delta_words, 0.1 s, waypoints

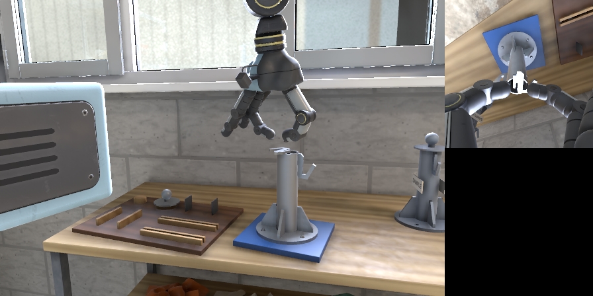R 114 112 713, 12 98 14, -70 -2 72, 24, tips 0 -25 158, 30 122 159, 0 22 160, -30 124 157. Camera 340, 0 18 98, 100 2 0

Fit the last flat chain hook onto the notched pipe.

R up 22 tipaway 0 close 1t500500500i500503498m500500500r500500500
